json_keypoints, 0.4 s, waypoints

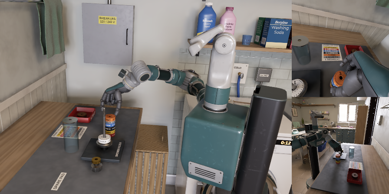R 508 -86 138, 3 33 -94, 100 -9 0, 41, tips 15 8 124, 15 85 126, 7 43 74, -10 40 66, -21 39 59. Base. Camera -74 754 580, 41 -84 -34, -89 -45 5
{"arm": {"points": [505.0, -125.8, 250.8, 478.1, -83.2, 137.8, 538.5, -88.8, 137.6], "thumb": [14.9, 8.2, 124.3], "index": [15.1, 84.6, 125.6], "middle": [6.6, 43.1, 74.1], "ring": [-9.7, 40.2, 66.0], "little": [-21.1, 39.4, 59.2]}, "base": [0.0, 0.0, 0.000]}

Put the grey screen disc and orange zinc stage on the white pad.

{"arm": {"points": [513.6, -143.7, 251.9, 486.8, -101.2, 138.7, 547.2, -106.9, 138.6], "thumb": [14.9, 7.7, 124.3], "index": [15.2, 84.9, 125.5], "middle": [6.6, 43.1, 74.2], "ring": [-9.8, 40.2, 65.8], "little": [-21.6, 39.4, 58.5]}, "base": [-0.2, 0.1, 0.000]}
